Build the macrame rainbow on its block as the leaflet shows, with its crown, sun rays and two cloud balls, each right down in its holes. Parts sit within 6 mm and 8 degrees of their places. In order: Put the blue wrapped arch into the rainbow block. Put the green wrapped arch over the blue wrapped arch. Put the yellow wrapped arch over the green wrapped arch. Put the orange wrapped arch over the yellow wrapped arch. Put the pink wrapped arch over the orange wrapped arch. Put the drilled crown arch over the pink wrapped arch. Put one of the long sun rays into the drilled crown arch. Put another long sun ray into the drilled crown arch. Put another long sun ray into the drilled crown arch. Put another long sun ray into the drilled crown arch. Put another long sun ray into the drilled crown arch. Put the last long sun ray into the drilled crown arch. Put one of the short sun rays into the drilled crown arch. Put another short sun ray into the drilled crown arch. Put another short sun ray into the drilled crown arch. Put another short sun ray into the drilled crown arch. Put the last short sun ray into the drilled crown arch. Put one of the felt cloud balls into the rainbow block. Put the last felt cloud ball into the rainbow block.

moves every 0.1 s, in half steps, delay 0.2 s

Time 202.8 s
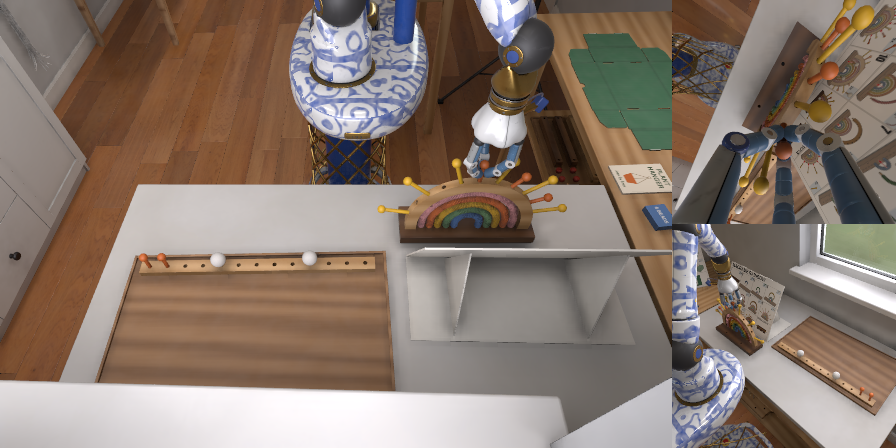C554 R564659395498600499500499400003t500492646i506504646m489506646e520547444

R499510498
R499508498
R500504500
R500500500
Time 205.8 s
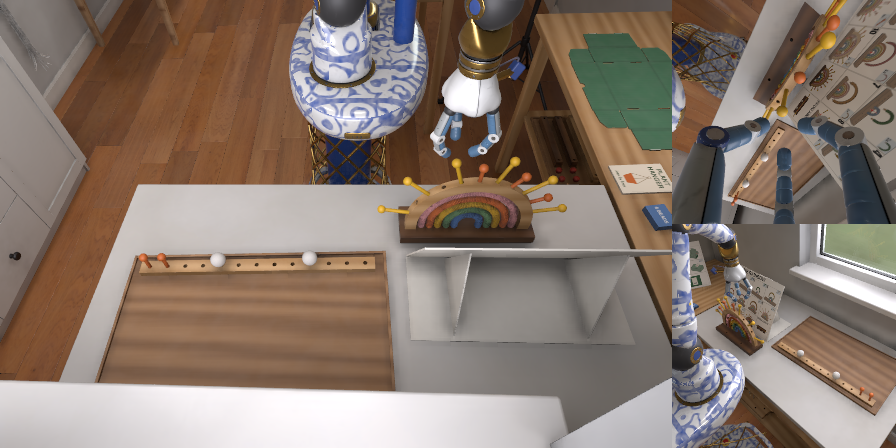C554 R545639393499600498501498400038t500473647i523513647m477514646e510539455

R392500485
R390506487500498503500
R390508487
R392510485500496503500
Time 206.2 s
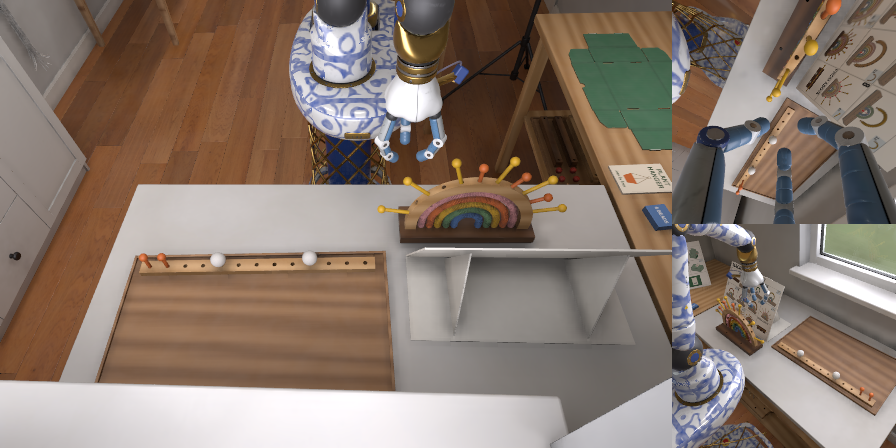C554 R522638390499600499501499400038t500473647i523513647m477514646e503537459

R392512485501496502500
R392516485500494500500
R395518486500494500500
R395520486500494503500
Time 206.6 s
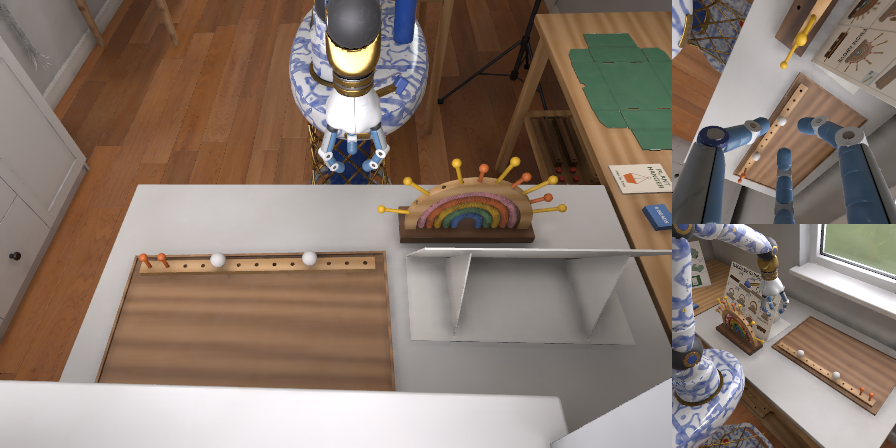C554 R499641387499600499504499400038t500473647i523513647m477514646e498537459

R393520487500494503500
R393522487500494500500
R395524486500496500500
R395528486500496503500
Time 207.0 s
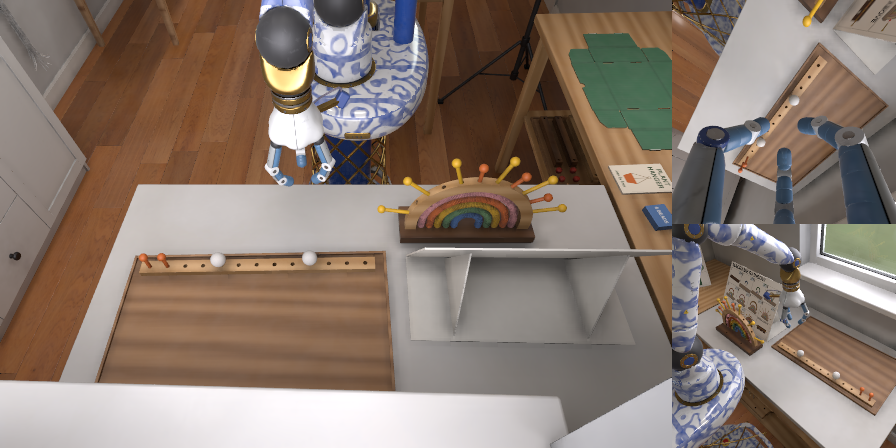C554 R476645384499600499509499400038t500473647i523513647m477514646e492539454

R396528487500494503500
R396530487498494501500
R397532486498494501500
R397536486500494500500
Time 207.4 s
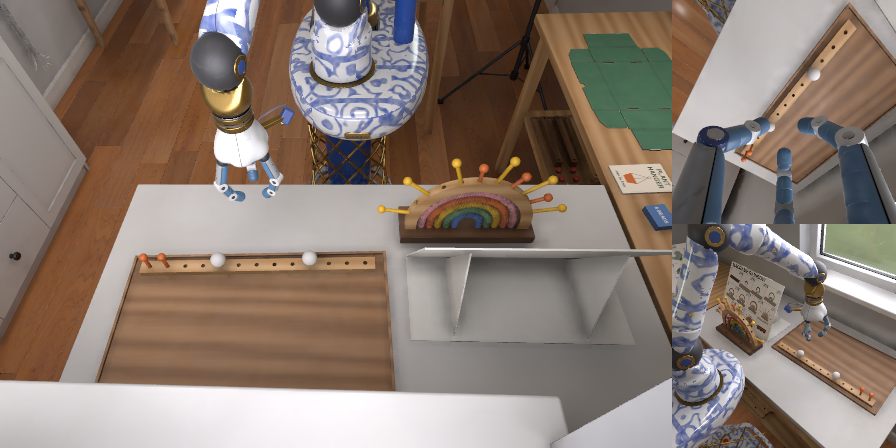C554 R451652381499600499513500401038t500473647i523513647m477514646e481545443

R399538487500494500500
R399542487498494501500
R402544488498494501500
R404548488500494503500
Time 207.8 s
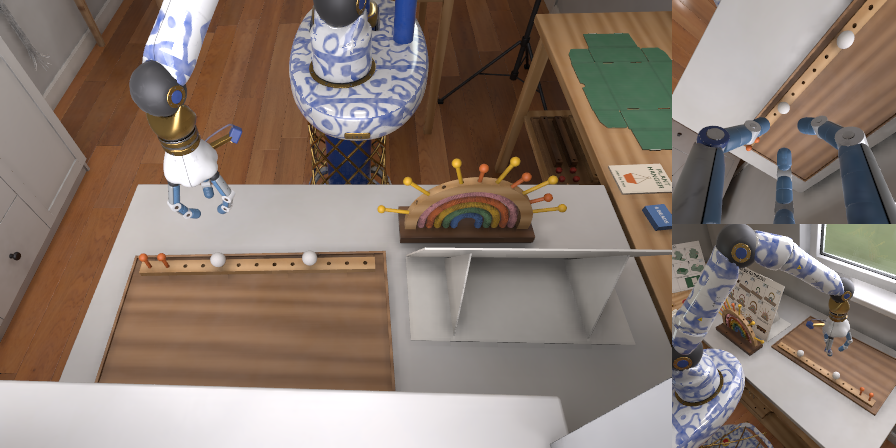C554 R432659379500600500517500402038t500473647i523513647m477514646e472552437

R407554488500494503500
R412560487498494501500
R420566487498494501500
R440572489498496501500
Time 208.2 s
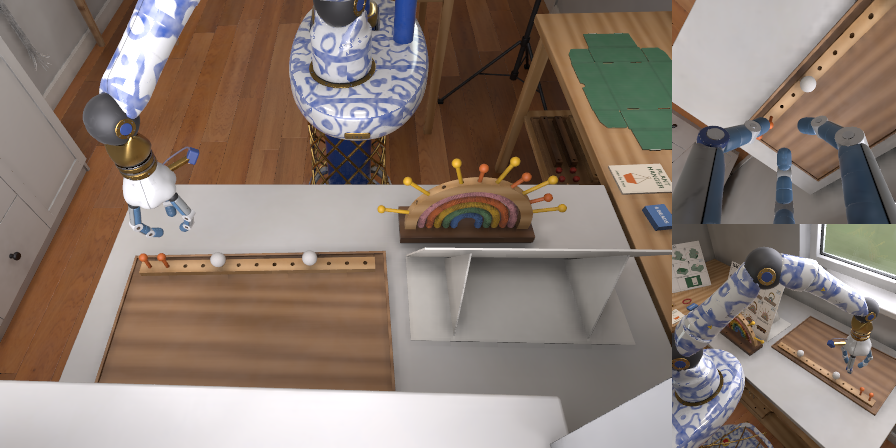C554 R410672376500600500522500403038t500473647i523513647m477514646e456568430

R461570492498496501500
R480554496
R493534498
R502516499
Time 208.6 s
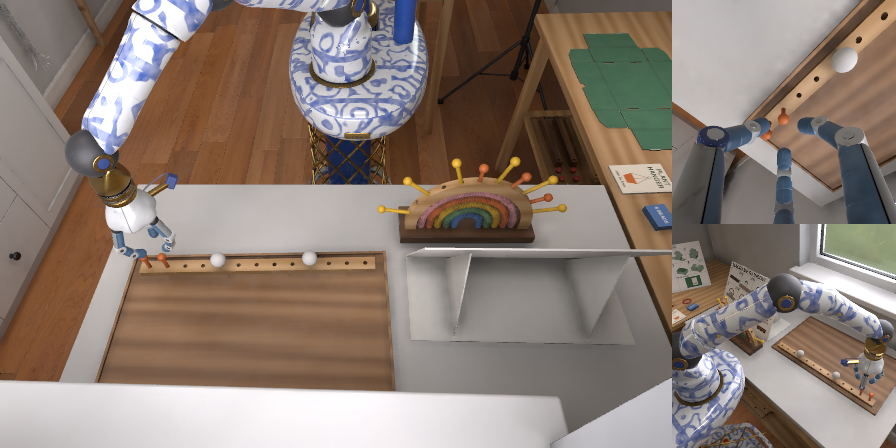C554 R400685375501600500525500403038t500473647i523513647m477514646e448579426

hold
hold
hold
hold
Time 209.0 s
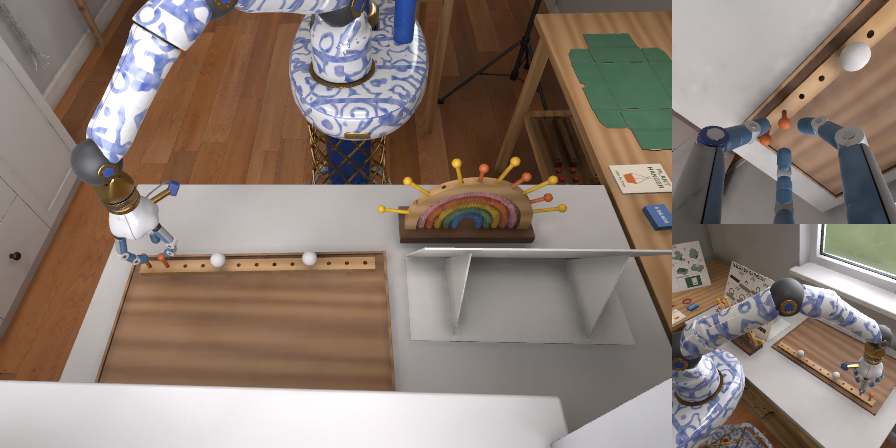C554 R400688374500600500525500403038t500473647i523513647m477514646e447582426

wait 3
R503516500t500505500i496498500m503498500
R503534500
R502544499t500505500i496498500m503498500
R502542499t500505500i496497500m504498500
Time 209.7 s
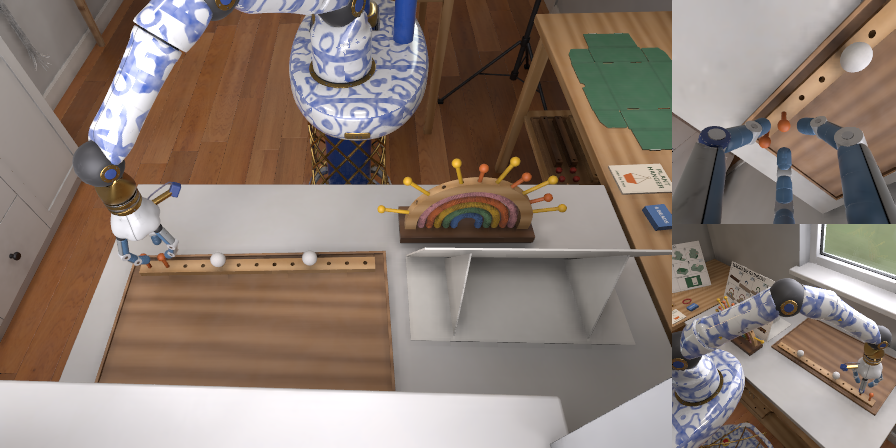C554 R401690375500600500525500403034t500475647i521512647m478513646e447583425

R500534500t500505500i496497500m503498500
R500524500t500505500i496497500m504498500
Rt500505500i495498500m504498500
Rt500505500i495498500m504498500
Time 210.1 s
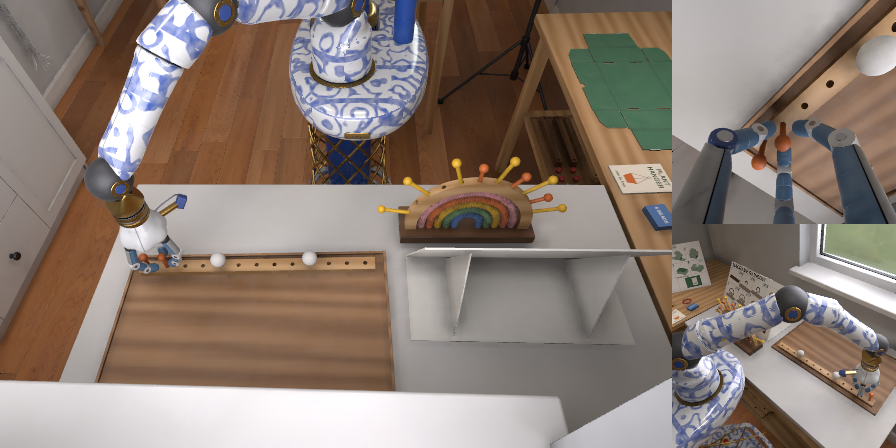C554 R401698374500600500525500403023t500482647i516509647m482511646e446588424

R500500500t500505500i495498500m504497500
Rt500505500i495497500m504497500
Rt500505500i495497500m504497500
Rt500505500i495497500m504498500
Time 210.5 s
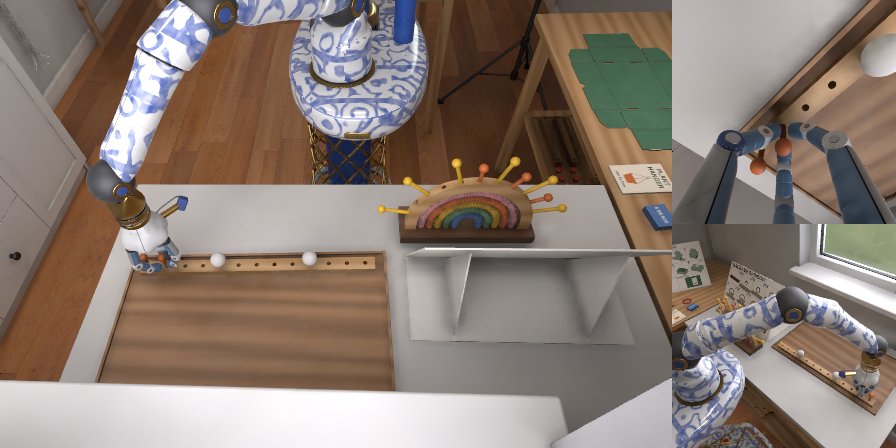C554 R401699374500600500525500403011t500488647i511507647m486508646e446589423

Rt500500499i499499499m504498500
R500498500t500502499i497498498m502499499
R500488500t500506497i493495495m506497496
R501474502t500508496i490494494m508496495
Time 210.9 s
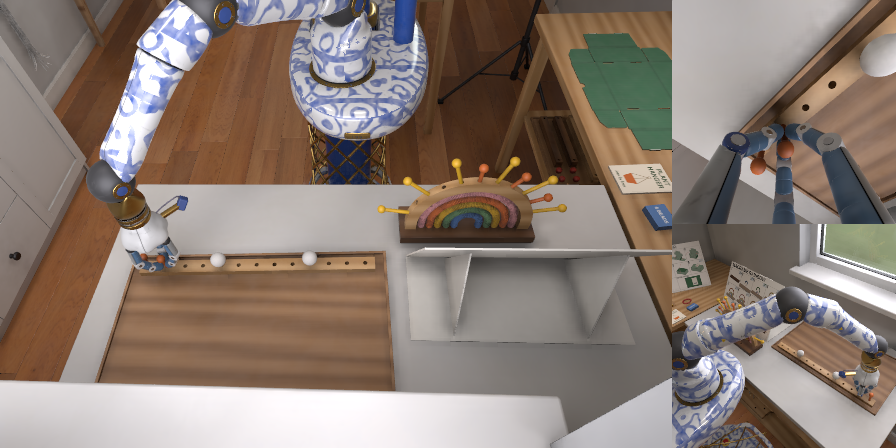C554 R401699374500600500525500403005t500490647i509505647m489506647e446589423

R504452502t500506497i492495496m506496497
R513436502502502496500
R536430505502504490500m506496497
R563432511501506486500t500506497i492495495m507496496
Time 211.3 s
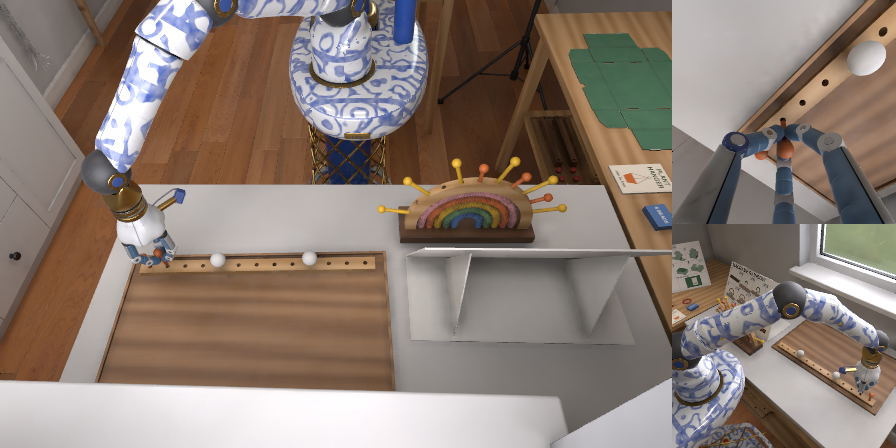C554 R401692375500600500525500403003t500492646i508505647m490506646e447585424

R580436515502506485500t500507497i491494495m508495495
R588440516502508485500i490494494m509495495
R594446516503508482500t500508496
R598450518503508482500
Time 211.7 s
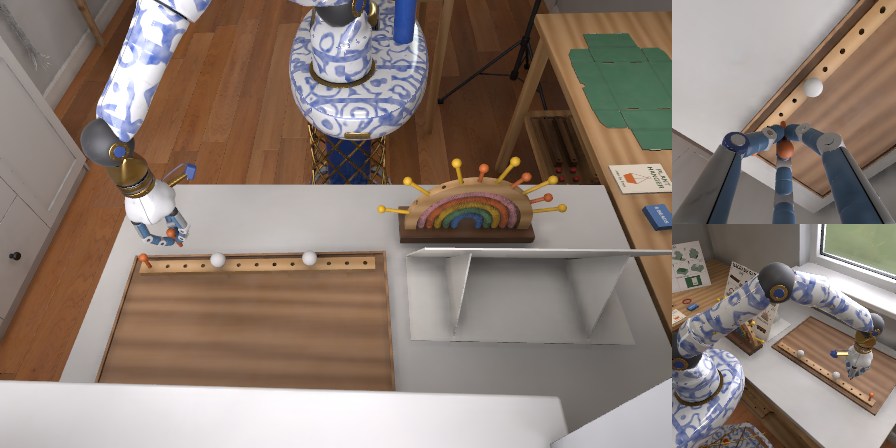C554 R417676377510599500520498402003t500492647i508505647m490505646e454569430

R598454518503506482500
R599456517503506482500
R601458518503508482500
R601462518503508482500
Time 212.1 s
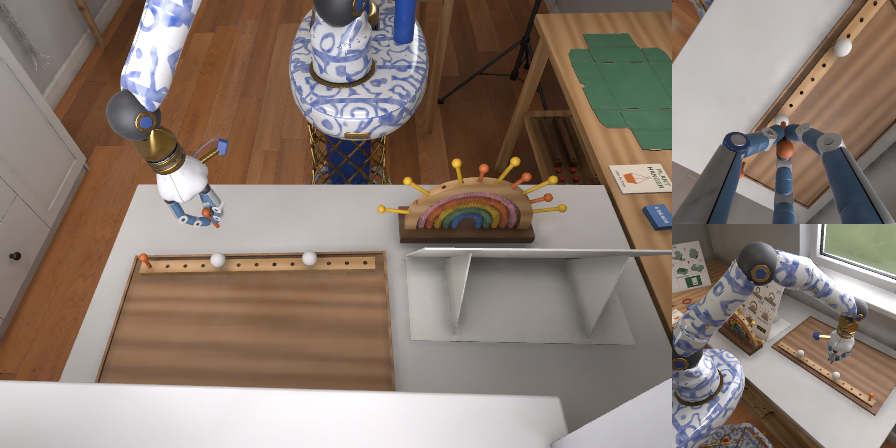C554 R436667381520598500515497401003t500492646i508505647m490506646e460560435

R604464519503508482500
R605466517503508482500
R605468517503508482500
R602470517503506482500
